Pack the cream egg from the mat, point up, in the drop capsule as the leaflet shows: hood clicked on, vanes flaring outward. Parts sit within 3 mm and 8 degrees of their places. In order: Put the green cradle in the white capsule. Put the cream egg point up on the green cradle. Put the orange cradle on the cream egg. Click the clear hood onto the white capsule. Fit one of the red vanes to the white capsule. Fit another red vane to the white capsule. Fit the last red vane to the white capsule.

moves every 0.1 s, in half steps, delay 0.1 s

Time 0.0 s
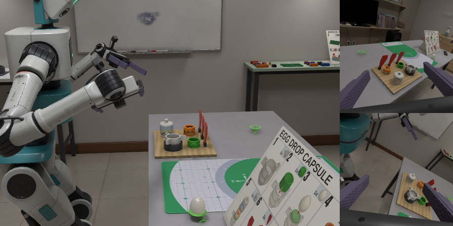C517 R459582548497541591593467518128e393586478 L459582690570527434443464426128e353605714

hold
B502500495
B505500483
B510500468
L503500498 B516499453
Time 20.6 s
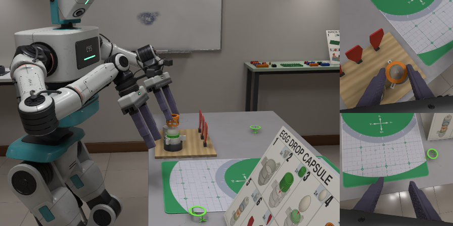C517 R487610525541591491477500403060e419569472 L502614603538591481456500410050e480577686

hold
L500508500
L498520501
L498530501
L500536500
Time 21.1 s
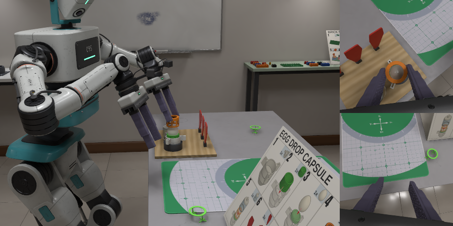C517 R487610525541591491477500403060e419569472 L502616603537591481456500410050e480578687

L500534500
L500528500
L500516500
hold
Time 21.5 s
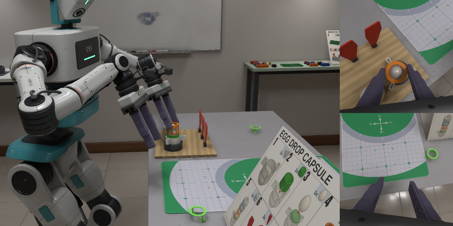C517 R487610525541591491477500403060e419569472 L502623603538591481456500410050e478581688

hold
L500500500
hold
L500500500500500500530
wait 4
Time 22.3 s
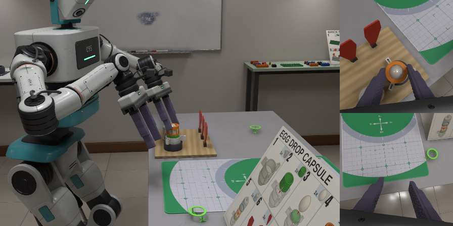C517 R487610525541591491477500403060e419569472 L502624603538591481456500410054e477582688

hold
hold
hold
L500492500
L500478500
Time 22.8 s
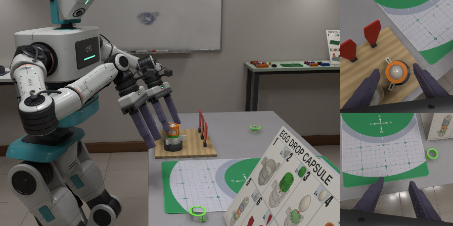C517 R487610525541591491477500403060e419569472 L502624603538591481456500410080e477582688

L499468508501504502500
L497468525501510502500
L494484551502518503500
L490510574504524505500
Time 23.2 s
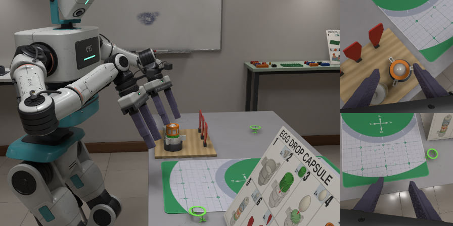C517 R487610525541591491477500403060e419569472 L501618607536591480451500413080e478579690

L487524581505526506500
L488524575504522505500
L490520559502516503500
L495514542502510503500
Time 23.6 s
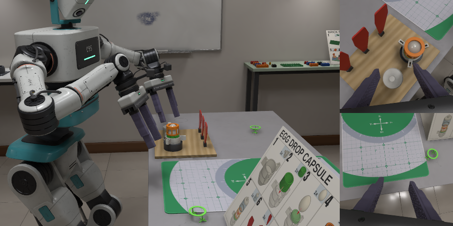C517 R487610525541591491477500403060e419569472 L499622621529593477438501422080e467574709

L499508524
hold
L498500501500500500500
L500500500
hold
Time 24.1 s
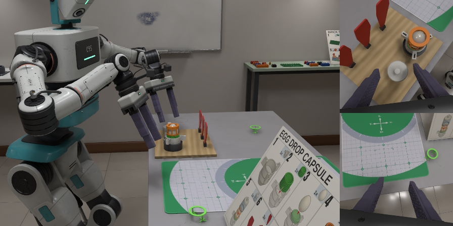C517 R487610525541591491477500403060e419569472 L498624627527593477434500425080e462572715

L500508500
L499522498
L499536498
L499548498
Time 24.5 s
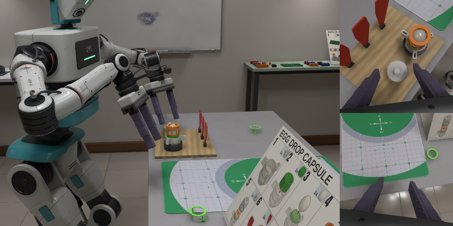C517 R487610525541591491477500403060e419569472 L498627627527593477434500425080e461572715

L500548500
L500538500
L500524500
hold
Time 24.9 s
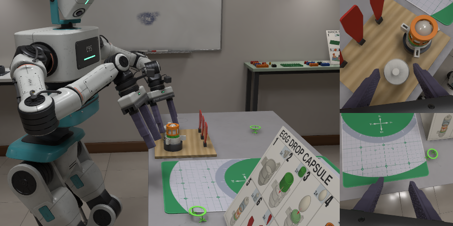C517 R487610525541591491477500403060e419569472 L498635627527593477434500425080e460576715

L500502500
hold
hold
L500500500500500500460
L500500500500500500460
L500500500500500500460
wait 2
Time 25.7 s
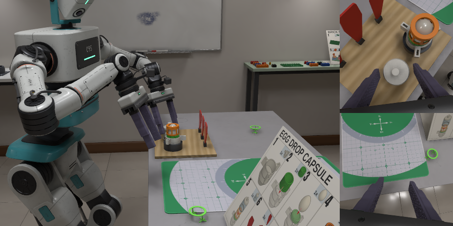C517 R487610525541591491477500403060e419569472 L498637627527593477434500425069e459576715

L500500500500500500460
L500500500500500500490
L500500500500500500490
L500492500500500500490
L500476500
L500456500
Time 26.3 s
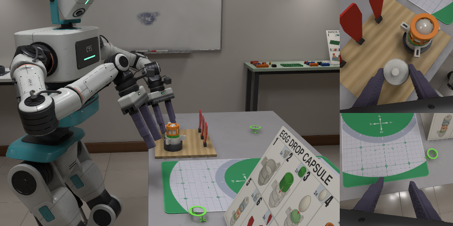C517 R487610525541591491477500403060e419569472 L498637627527593477434500425058e459576715

L500434500500498500500e516472500
L501416489
L505404471500498500500
L508408445501496502500
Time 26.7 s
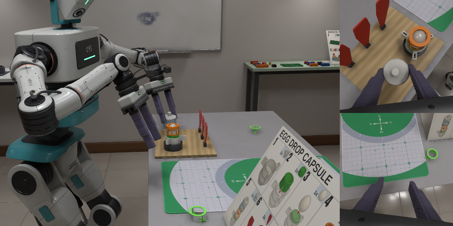C517 R487610525541591491477500403060e419569472 L498625627528593477435501424058e463571714

L513426419501496502500
L513452409
L511478417500498500500
L509502440499498498500
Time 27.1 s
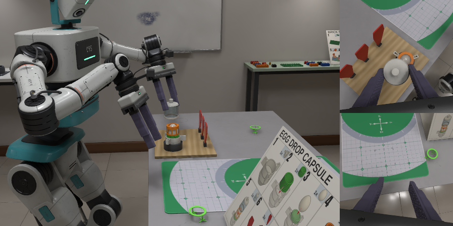C517 R487610525541591490477500403060e419569472 L501607611527594478437500423058e479570696

L504520469499498498500
L500526490
L502522499
L501514502
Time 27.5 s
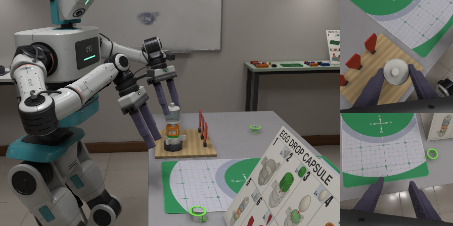C517 R487610525541591491477500403060e419569472 L502609603528594478438501422058e482572688

L500506500
hold
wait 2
L500502500
L498504501
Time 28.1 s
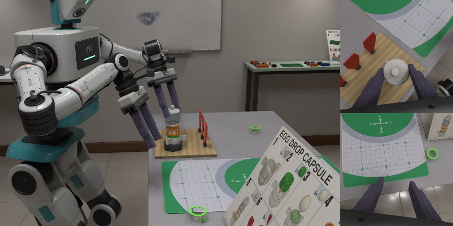C517 R487610525541591491477500403060e419569472 L502611603528593478438500422058e481573688

hold
L500504500
L500508500
L500508500
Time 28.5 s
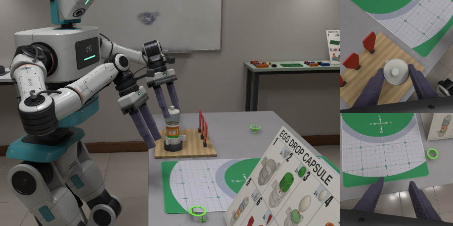C517 R487610525541591491477500403060e419569472 L501612603528593478438500422058e481573688

L501504502
L500502500
hold
hold
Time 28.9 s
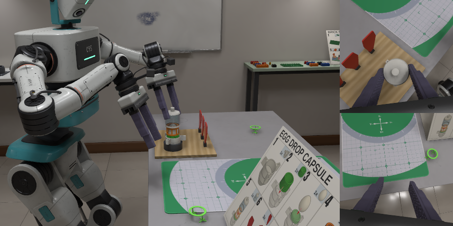C517 R487610525541591491477500403060e419569472 L502613603528593478438500422058e481574689

L500516500
L500530500
L500534500
L501528502
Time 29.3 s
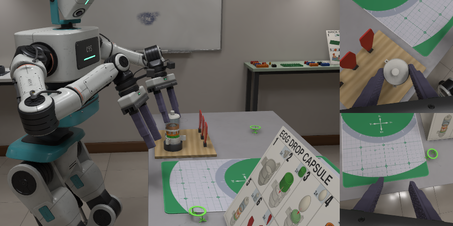C517 R487610525541591491477500403060e419569472 L502617603528594478438500422058e480575689

L500520500
L500512500
L500510500
L500508500
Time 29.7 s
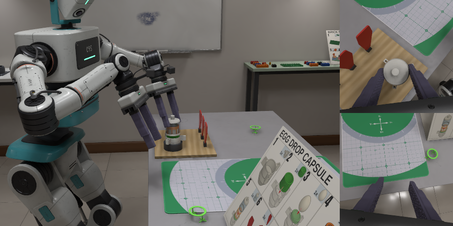C517 R487610525541591491477500403060e419569472 L502621603528593478438500422058e479577690

L500506500
hold
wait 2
L500502500
L500506500
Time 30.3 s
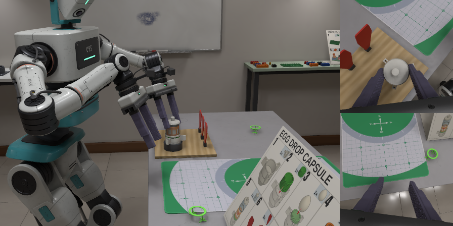C517 R487610525541591491477500403060e419569472 L502623603528593478438500422058e479578690

L500514500
L502520499
L500520500500500500500
L500516500
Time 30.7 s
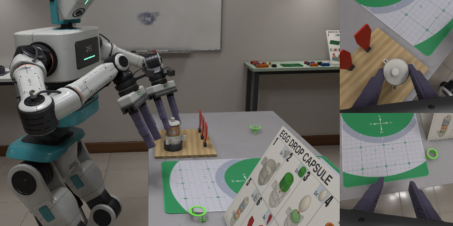C517 R487610525541591491477500403060e419569472 L502624603529593478438501422058e478578690

L498508501
L498500501
L498492501
L498486501
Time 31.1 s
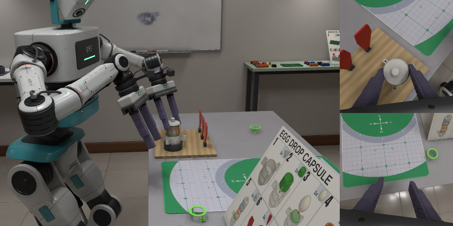C517 R487610525541591491477500403060e419569472 L502624603529593478438500422058e478578691

L500486500
hold
hold
L500500500
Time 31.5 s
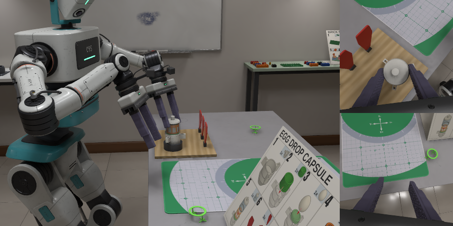C517 R487610525541591491477500403060e419569472 L502622603528593478438500422058e479578690

hold
L500506500
L500512500
L500510500
hold
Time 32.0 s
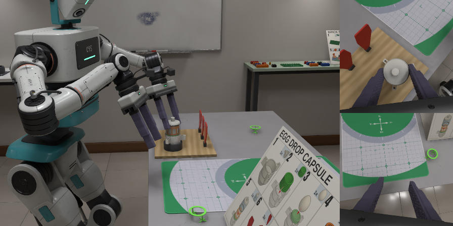C517 R487610525541591491477500403060e419569472 L502623603528593478438500422058e478578690

hold
L500500500500500500518
hold
hold
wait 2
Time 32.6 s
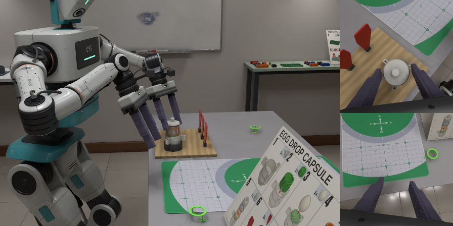C517 R487610525541591491477500403060e419569472 L502624603528593478438500422076e478578690

hold
L500496500
L500484500
L500472500500498500500
L504464502500484500500
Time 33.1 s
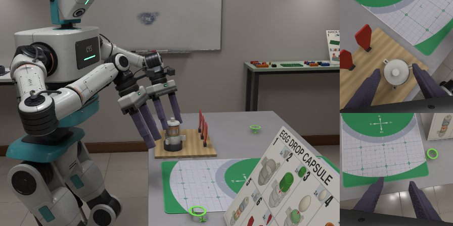C517 R487610525541591491477500403060e419569472 L502622603528593478438500422076e479578690

L511466501501468502500
L523476500501450502500
L534488501501436502500e526480452
L541494501500430503500e530454454
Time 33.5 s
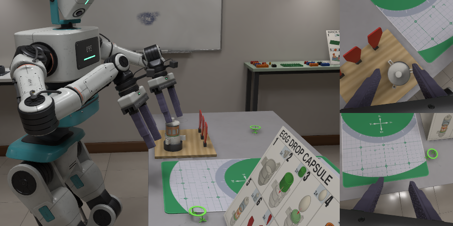C517 R487610525541591490477500403060e419569472 L503616603531594483452500412076e482576684

L541498501500428503500e530442457
L537500502500426503500e527436456
L534498501500426503500e524428456
L534496501500426503500e519434452
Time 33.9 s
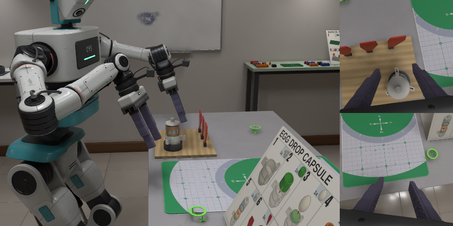C517 R487610525541591490477500403060e419569472 L513615603533594503510500401076e488564675

L531498501498426501500e513446452
L530498499498426501500e509454453
L532498498497426502500e506464452
L533496497496426501500
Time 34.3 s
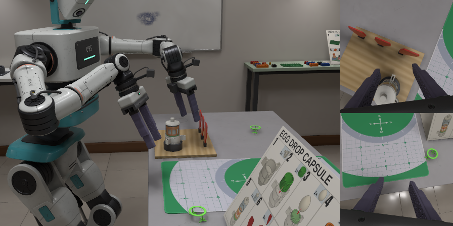C517 R487610525541591490477500403060e419569472 L520614603524595520562501422076e491552664

L533498497497428500500
L532498495497430500500
L533498494497434500500
L532498495497444500500
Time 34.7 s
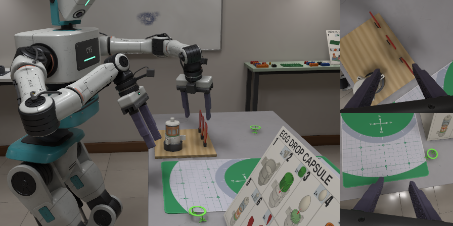C517 R487610525541591490477500403060e419570472 L527614602510596527594500466076e491550653

L528500496499456498500
L522500496499468498500
L518500496499480498500
hold
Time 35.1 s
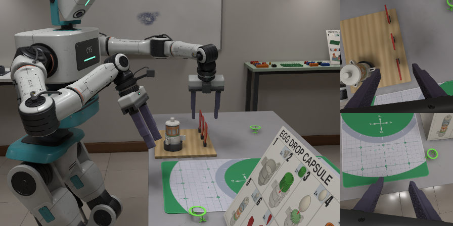C517 R487610525541591490477500403060e419570472 L533614601499596528600500501076e490550644

L504500499499498498500
hold
L500500500
L500502500500500500460
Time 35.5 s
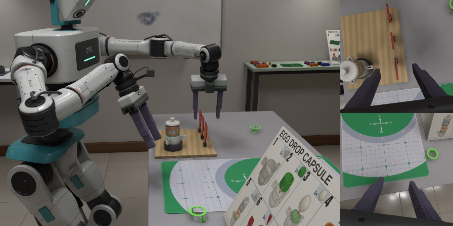C517 R487610525541591491477500403060e419570472 L534614601499596527600500505076e490550643

L500512500500500500460
L500526500501500502460
L500538500
L499544498502500499460
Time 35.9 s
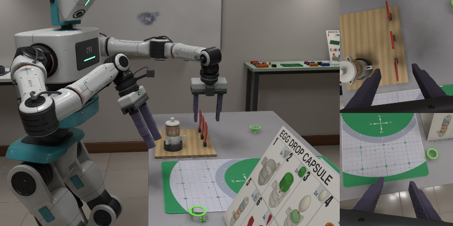C517 R487610525541591491477500403060e419570472 L534617601498596527600501506063e490552642

L499538498500500497472
L500528500
L500514500
L500506500
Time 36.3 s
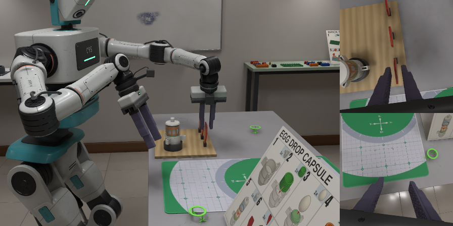C517 R487610525541591491477500403060e419570472 L534625601499596528600499506024e489556642

hold
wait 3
L499500498500500500476
hold
L500500500
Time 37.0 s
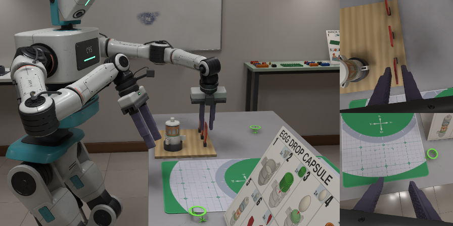C517 R487610525541591491477500403060e419570472 L534625601499596528600499506024e489556642

hold
hold
hold
L500492500
L500476500
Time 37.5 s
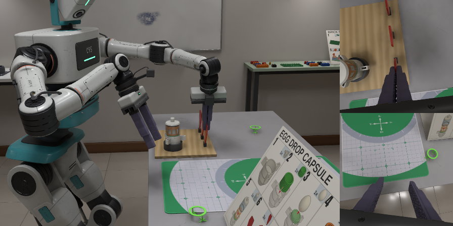C517 R487610525541591491477500403060e419570472 L534625601499596528600500506003e489556642

L493458495500502500500
L483444485500506500500
L464436470501512502500
L442436452498518501500e499456493
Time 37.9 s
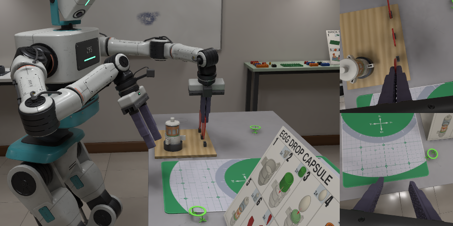C517 R487610525541591491477500403060e419570472 L531615599500596527600499503003e490552643

L422436446498522501500e496430501
L413434457498524501500e494414502
L407434472498526501500e487404510
L403434487498526504500e479394519
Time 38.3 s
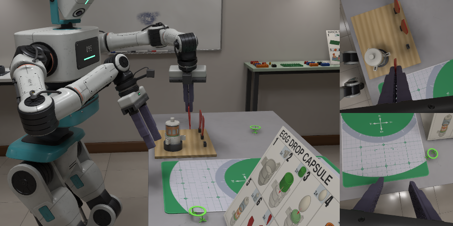C517 R487610525541591491477500403060e419569472 L514601588505596526599499485003e489538642

L407464502498528504500e484426525
L419510507498532504500
L444548506498528504500
L474566500498520504500
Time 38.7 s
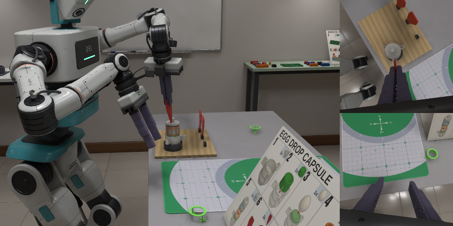C517 R487610525541591491477500403060e419569472 L496597589510597523593499463003e486523647

L494562499500512503500
L500546500
L500530500
L500520500499502498500
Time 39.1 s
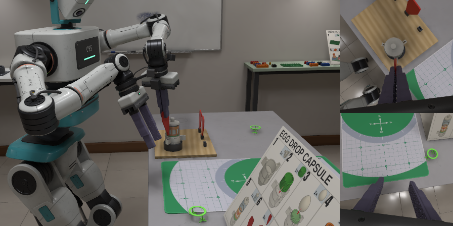C517 R487610525541591491477500403060e419569472 L494609589510597522590500456003e488529648

L500514500
hold
hold
hold
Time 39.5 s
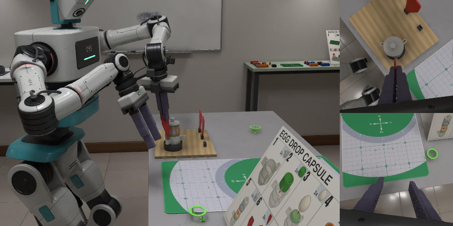C517 R487610525541591491477500403060e419569472 L494611589511597522590500456003e488530648

L499502498
L497504500
L498504501
L500504500
L500508500
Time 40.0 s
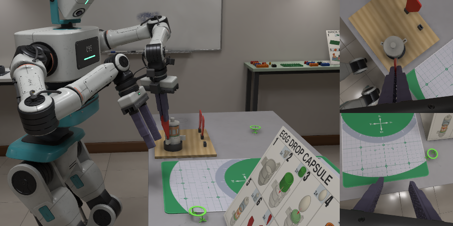C517 R487610525541591491477500403060e419569472 L494612589511597522590500456003e489531648

L500510500
hold
hold
hold
L500506500
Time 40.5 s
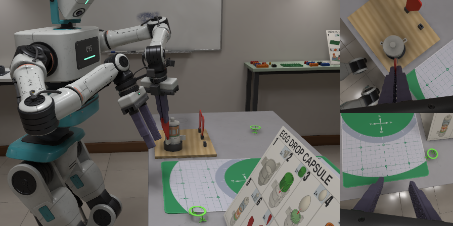C517 R487610525541591491477500403060e419569472 L494613589511597522590500456003e489531647

L500510500
L500514500
L500512500
L500508500
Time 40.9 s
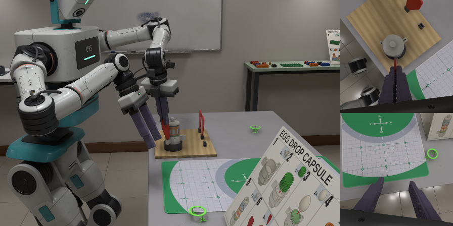C517 R487610525541591491477500403060e419569472 L494615589511597522590500456003e489532647

L500502500
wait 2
L500498500500500500521
hold
L500500500
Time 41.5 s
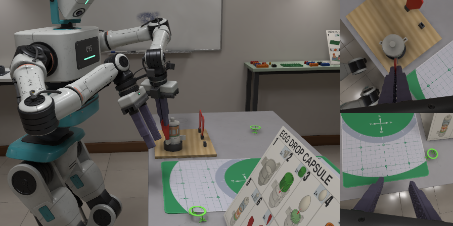C517 R487610525541591491477500403060e419569472 L494616589511597522590500456003e489533647

hold
L500498500
L500484500
L501468502
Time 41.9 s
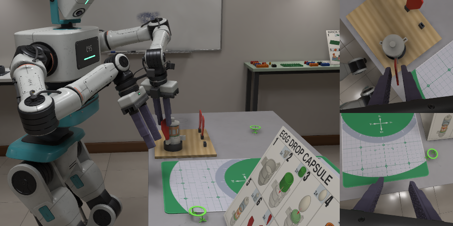C517 R487610525541591491477500403060e419569472 L494616589511597522590500456024e489533647

L507452512500494500500
L517446528501488502500
L538468554501482502500
L558498584502478499500
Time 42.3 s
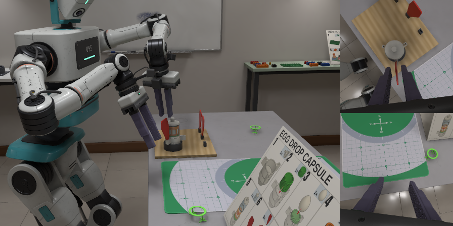C517 R487610525541591491477500403060e419569472 L496606592510597522591500460024e488528651

L566514598502474499500
L566518598503472500500
L566518598503472500500
L568516597504472499500
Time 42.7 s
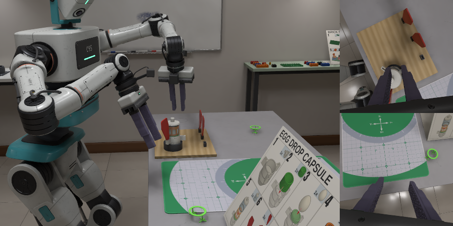C517 R487610525541591491477500403060e419569472 L509608611505597524597500478024e489530667

L565516596504474499500
L562516592502476499500
L556516581502482499500
L546512565502486499500
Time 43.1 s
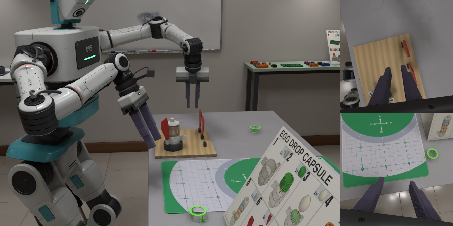C517 R487610525541591491477500403060e419569472 L524611632500596527600501497024e487533678

L533508545502490499500
L522506531
L512502516502498499500
L504500505
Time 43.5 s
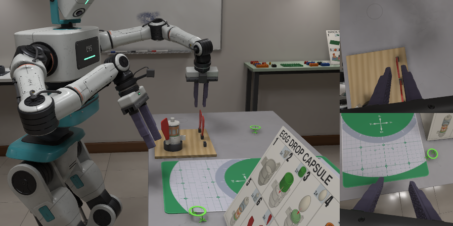C517 R487610525541591491477500403060e419569472 L531613642498596527600501505024e487535682

hold
hold
L499512498
L499526498e502504496
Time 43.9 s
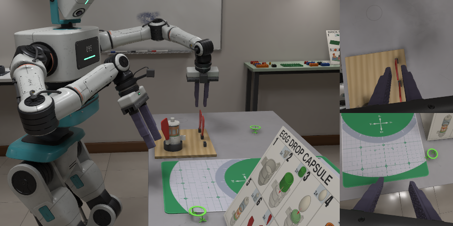C517 R487610525541591491477500403060e419569472 L532613644498596528600500506024e487535682

L499540498
L499544498
L500540500
L500528500
